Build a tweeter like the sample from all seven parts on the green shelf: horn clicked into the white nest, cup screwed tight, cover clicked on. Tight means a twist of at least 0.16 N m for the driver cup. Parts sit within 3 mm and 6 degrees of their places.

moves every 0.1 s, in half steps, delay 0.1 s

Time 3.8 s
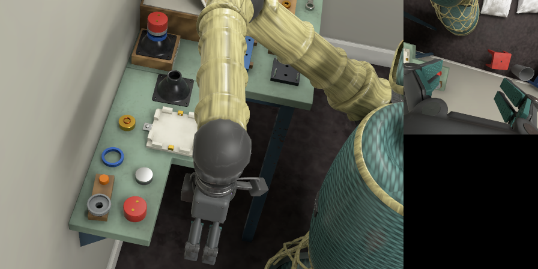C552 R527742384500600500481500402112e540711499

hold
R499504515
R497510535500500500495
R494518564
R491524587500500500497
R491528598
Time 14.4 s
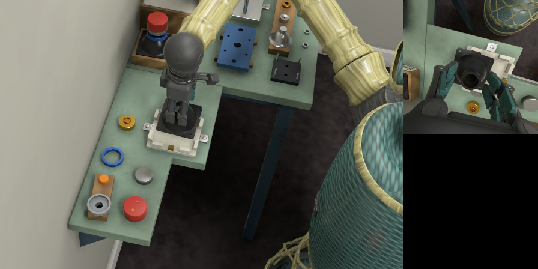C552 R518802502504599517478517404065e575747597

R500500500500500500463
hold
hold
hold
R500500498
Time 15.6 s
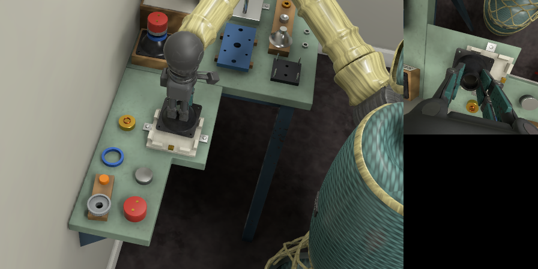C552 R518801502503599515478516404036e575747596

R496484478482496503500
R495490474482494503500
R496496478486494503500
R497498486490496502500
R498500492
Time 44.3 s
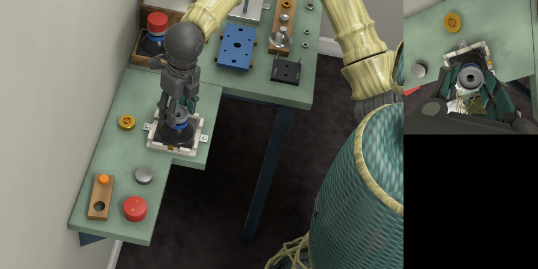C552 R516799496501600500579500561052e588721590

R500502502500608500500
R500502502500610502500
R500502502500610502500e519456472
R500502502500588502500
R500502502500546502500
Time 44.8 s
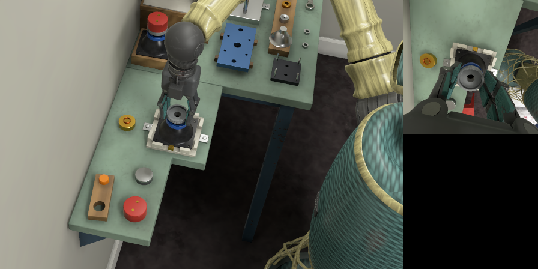C552 R516799496500600499594499465052e592710583

hold
hold
R500500502502500500512
hold
hold
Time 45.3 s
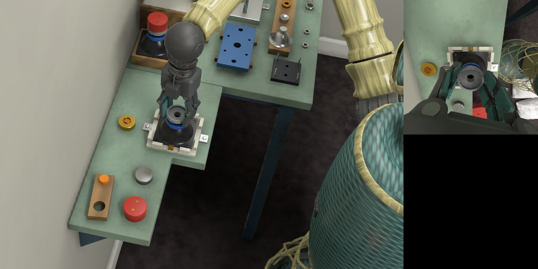C552 R516799496501600500589499454057e593707582

hold
R500500498500494502500
R500500498500458502500
R500498498500414500500e485540527
R498500500502394498500
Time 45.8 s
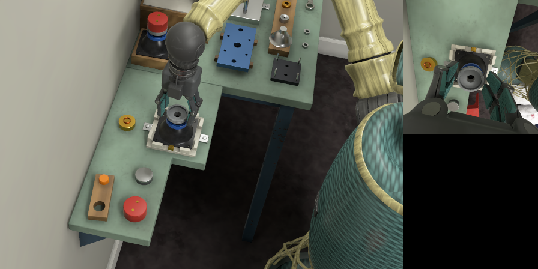C552 R516799496500600500597500475064e593708583

R496502501500392500500
R499500496500390500500e483546526
R500500498500392500500
R498500498500396500500
R500500498500396500500e483538518
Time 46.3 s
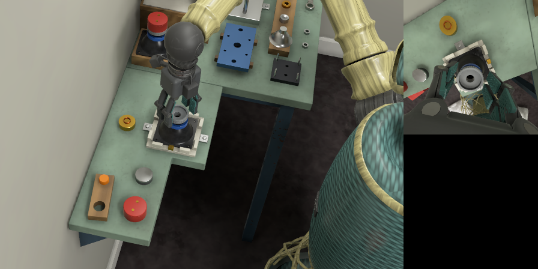C552 R516799496500600500572500569064e588721590

R502500498502396500500
R500502498500394500500
R500500498500394500500e486538513
R500500498500394500500
R500500498500396500500
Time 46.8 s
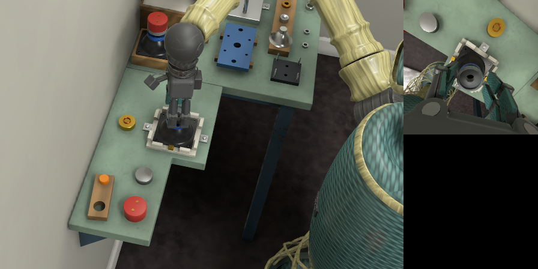C552 R516799496500600500481500598064e584730594

R500500498500396500500
R502500498502394500500e485532509
R502500498502394500500
R502500498500394500500
R502500498500396500500
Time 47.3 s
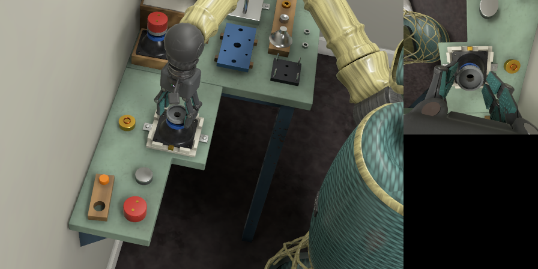C552 R516799496500600500408500538064e581739596

R502500500500396500500e489530506
R502500500500396500500
R502500500500394500500
R502500500502394500500e489528504
R502500500502396500500
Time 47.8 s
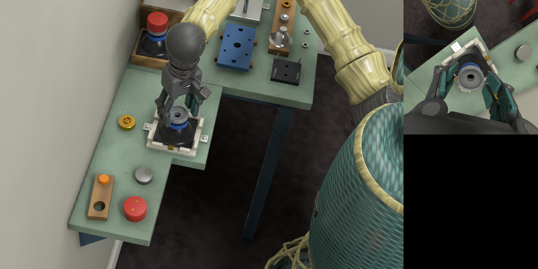C552 R516799496500600500417500444064e579746598

R500500500500394500500
R500500500500396500500e491526504
R500500500502394500500
R500500500502394500500
R500500500500394500500e491528504
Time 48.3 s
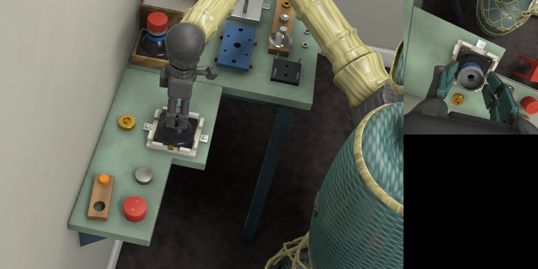C552 R516799496500600500502500400064e576753599

R500500500500394500500
R500502502500396500500
R500500500500412500477
R500500500500452500500
hold
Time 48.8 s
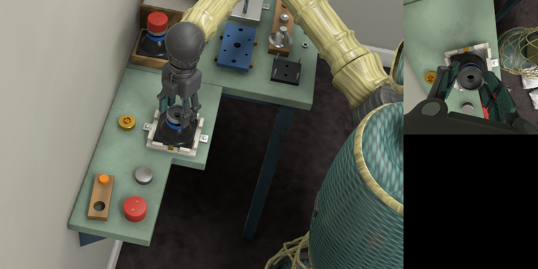C552 R516799496500600499579499439053e574759600

hold
hold
hold
R500500498502544500500e500496500
R500502498502588500500
R500502498500606500500
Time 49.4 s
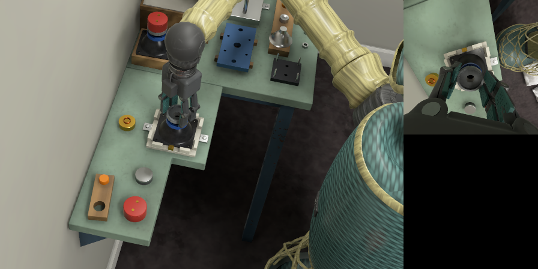C552 R516799496501600500566499425052e574759600

R500502498500608502500
R500502498500606500500e507476496
R500502498500606500500
R498502498500604500500e505480497
R498502498500604500500
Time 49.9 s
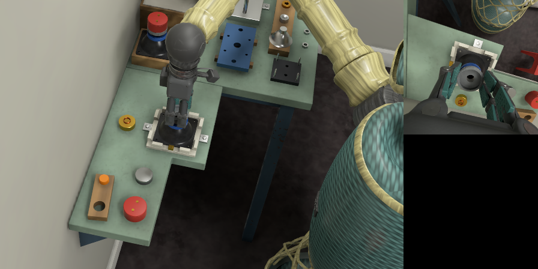C552 R517799496500600500472500404052e576752599

R498502498500606500500
R498502500500606500500e509476496
R498502500500604500500
R498502500500606500500
R498502500500606500500e509476496
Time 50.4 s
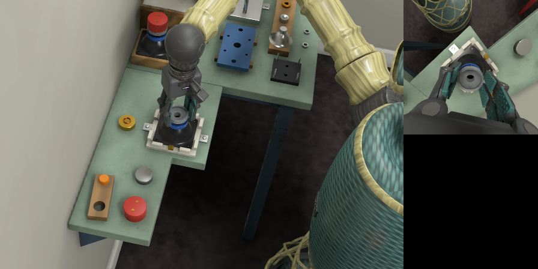C552 R516799496500600500404500471052e578745598

R498502500500606500500
R498502500500606500500
R498502502500604500500e511476496
R498502502500606500500
R498502502500606500500
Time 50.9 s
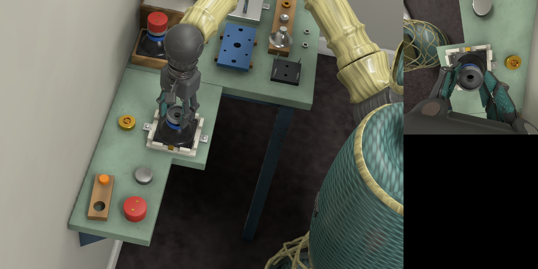C552 R516799496500600500424500564052e581738596

R500502502500604500500e513472493
R500502502500604500500
R500502502500606500500
R500502502500606500500e515470491
R500502502500606500500
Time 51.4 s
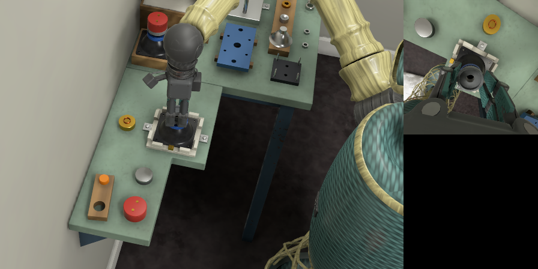C552 R516799496500600500512500599052e584729593

R500502502500606502500
R500502502500606502500e516468489
R500502502498604500500
R502502502498606500500
R502502500500610502500
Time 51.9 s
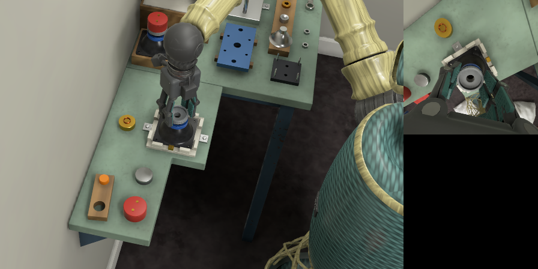C552 R516799496501600500590499544052e588721589

R502502500500610502500e518458476
R500502500500610502500
R500502500500590502500
R500502500502546502500
hold
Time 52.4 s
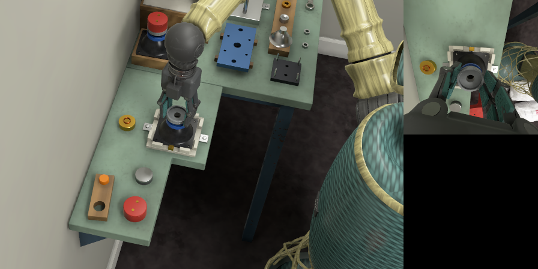C552 R516800496501600499590499456052e593709583

hold
R498502500500500502512
hold
hold
hold
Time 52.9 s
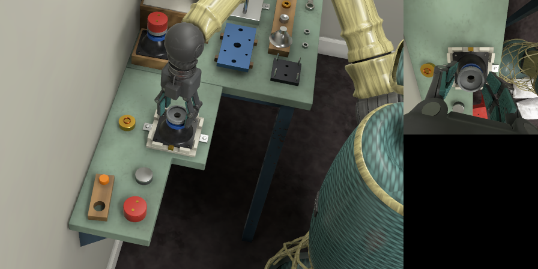C552 R516800497500600499589499454064e593708582

R502498498502494500500
R500498500502460500500e491520514
R500500500500420500500
R498500500500402500500
R500500498500396500500
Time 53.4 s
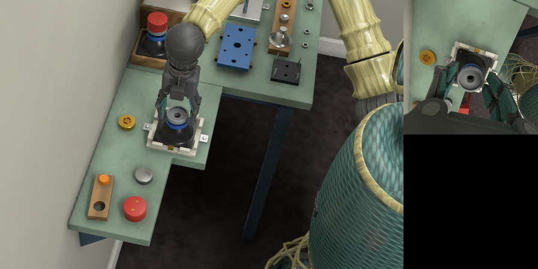C552 R516800497500600500600500492064e591712585

R499498496500396500500e482544524
R498500500500402500477
R498502500500436500500
R500500498500476500500
hold
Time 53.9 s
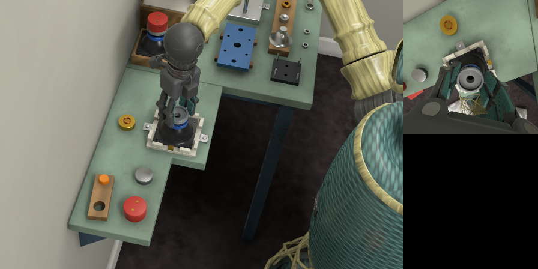C552 R515800497500600500577500564052e588722590

hold
hold
R502500498500532500500
R504500499500562500500e508480490
R504500497500572500500
R502500498500572500500
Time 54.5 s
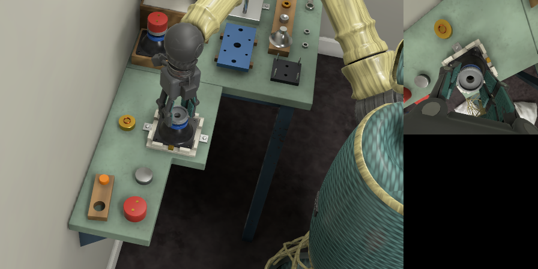C552 R516800497500600500589500546052e588720589

R502500498500560500500
R502500498500546500500
R500500498500534500500
R500500502500526500500
Re502502502
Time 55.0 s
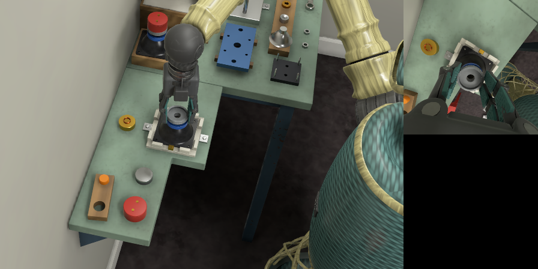C552 R516800496501600500600499504052e590714586

R498500502500514500500
hold
R501500504
R501500504500512502516
R500500502
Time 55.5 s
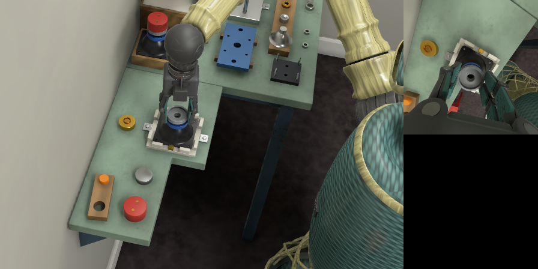C552 R516800496500600500600500501051e590715586

R500502500
R499500496500508500500
hold
hold
hold
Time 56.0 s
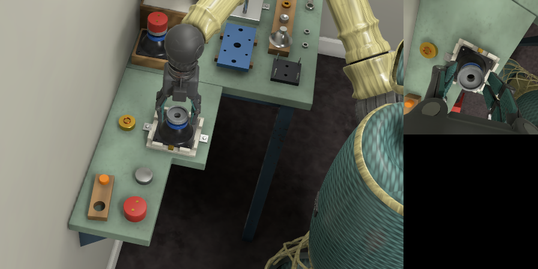C552 R516800496500600500600500497068e590714586

hold
hold
R500496500500454500500
R500490500500410500500
R500490500500392500500
R500490500500392500500e486540521
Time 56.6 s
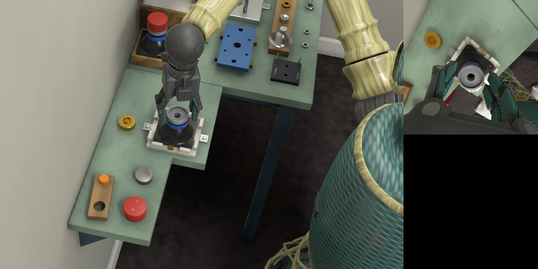C552 R516799496500600500596500529068e589717588

R500490500502392500500e485540519
R500490500502394500500e487536517
R500490498500392500500e487534515
R499490496500392500500e486532513
R497490496500394500500e486530511
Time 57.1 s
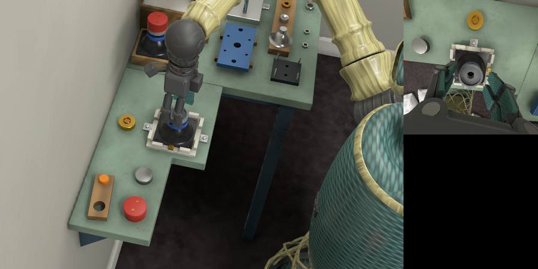C552 R516796496500600500525500597068e586727593

R495492497500398500500e485528509
R495492495500408500500e484524503
R492492489500418500495e481518498
R478494474500422500500e464514485
R461500457500420500490e443512468
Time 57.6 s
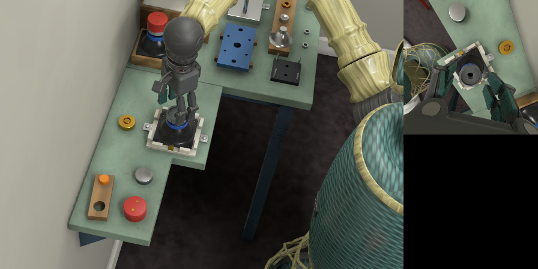C552 R515794495500600500439500579067e581734594

R446506443502410500500e426516455
R441508436502400500495
R440510432500394500500
R440510434498396500495
R441510436500396502500
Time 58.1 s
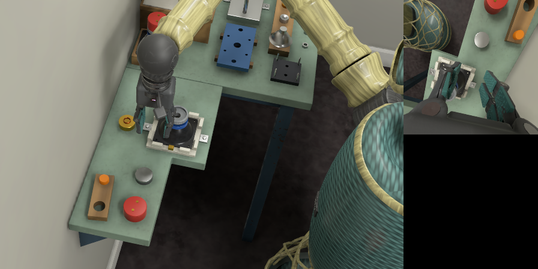C552 R501795480501600500400501504052e562739582

R441508436500396502495e432532442
R440508434500398502500e433536442
R440510434498398500497
R443516438500402502500
R448526445500414502500
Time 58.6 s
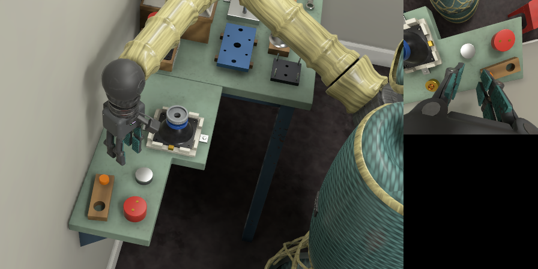C552 R484797463501600500441500419038e544747566

R464530460500440502500
R482534481
R497526496498494502500
R500516500
R500508500
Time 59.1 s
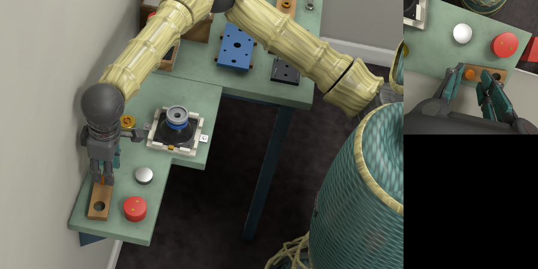C552 R476805454500600500482500402038e536753557

hold
hold
hold
hold
R498512500
R496524503
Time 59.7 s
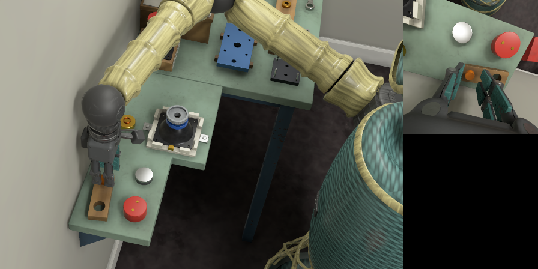C552 R476806454500600500482500402038e536754558

R498526502
R500518500
R500512498
R500508498
hold
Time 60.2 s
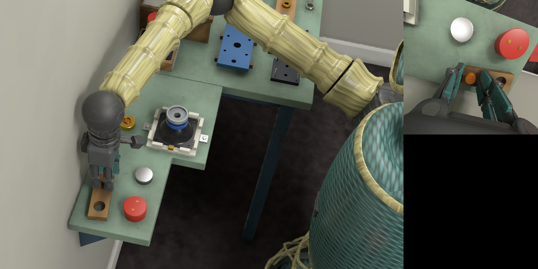C552 R475811454500600500482500402038e535756558

hold
R500498500502500500480
R500500500
hold
hold
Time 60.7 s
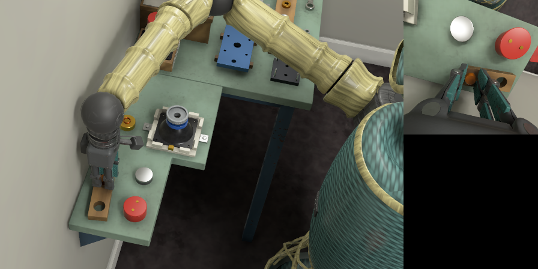C552 R475812454500600500482500402023e535756558

hold
R500500500500500500494
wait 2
R502478500e502496502
R504452501e507486503
R515430513
R530424529
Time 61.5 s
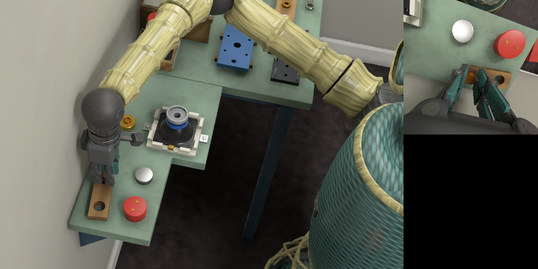C552 R476807455500600500482500402023e536755558

R549438550
R561456563
R569466570
R571470570
R571470570e561500570
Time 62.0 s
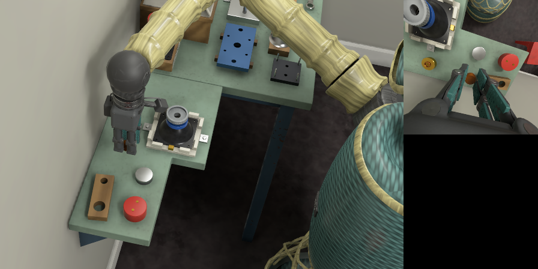C552 R489792468499600500482500402022e548748572

R569470570
R569472572
R569472570
R566480566
R561496559
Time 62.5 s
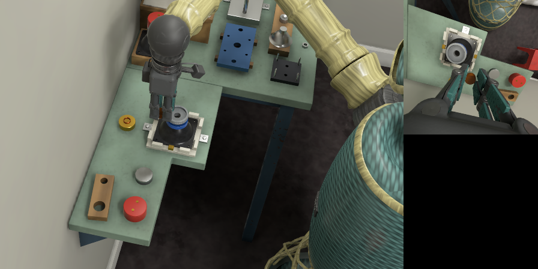C552 R508784487499600500482500402022e566747590

R538516539
R515532515
R500530500
R500516498
Re498508502
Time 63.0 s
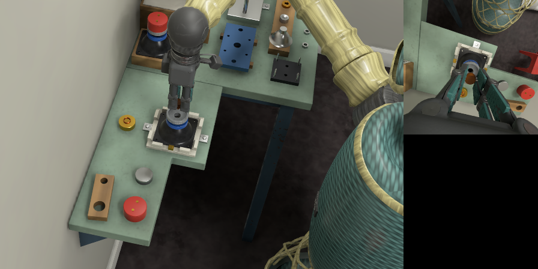C552 R517788496500600500482500402023e575751598

R500502500
hold
hold
hold
R500510498
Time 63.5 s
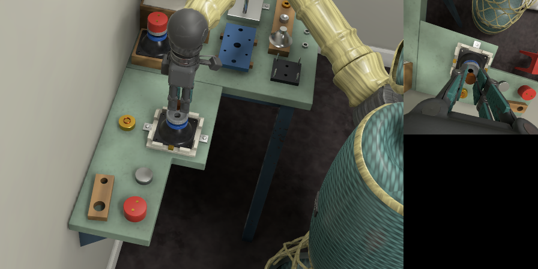C552 R517789496500600500482500402023e575752598

R500520500
R500524500
R500524500
R500522498
R500520498
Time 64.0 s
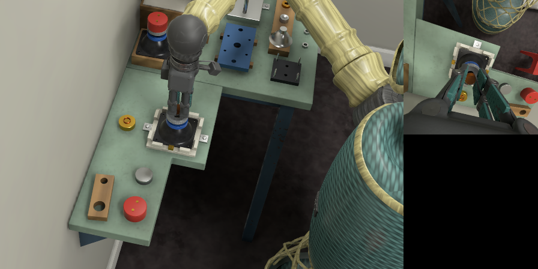C552 R517794496500600500482500402023e575754599

R500516500
R500510500
hold
hold
R500502498500500500515
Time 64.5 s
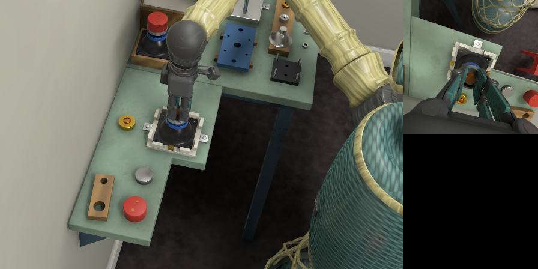C552 R517797496500600500482500402022e575755599

R500500500
hold
hold
hold
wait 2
R494480499
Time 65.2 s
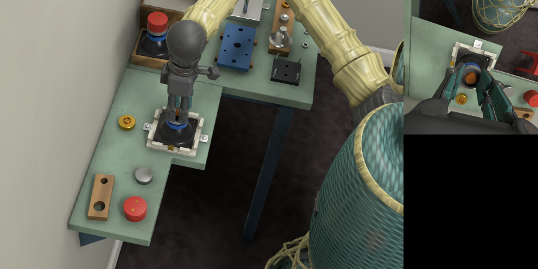C552 R517797496500600500482500402038e575755599

R480464502500500500507
R446480507e479500486
R417512512500500500511e466516482
R401530515e461520479
R401532515500500500504
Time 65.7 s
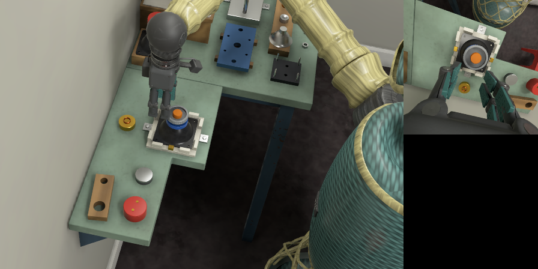C552 R503795498501600500482500402052e571755596

R413538511
R427548510
R454546507
R482538503
R498524500
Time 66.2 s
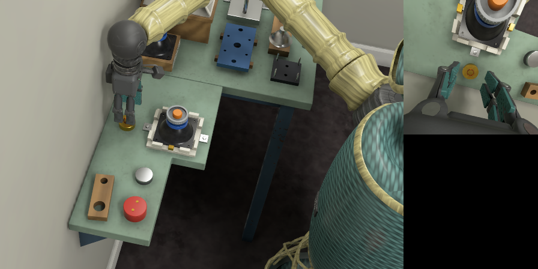C552 R485806501501600500482500402056e562760591

R502514500
hold
hold
hold
R500516498
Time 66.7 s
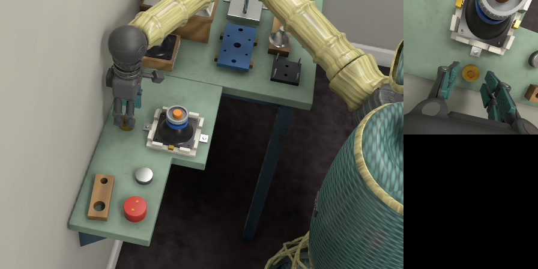C552 R485808501501600500482500402056e562761592

R500530498
R500530500e499520504
R502522500
R502514500
R500508498
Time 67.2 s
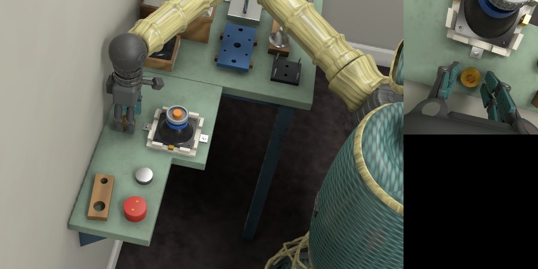C552 R485815501500600500482500402056e562765592

R500504498
hold
R500500500500500502482
hold
hold
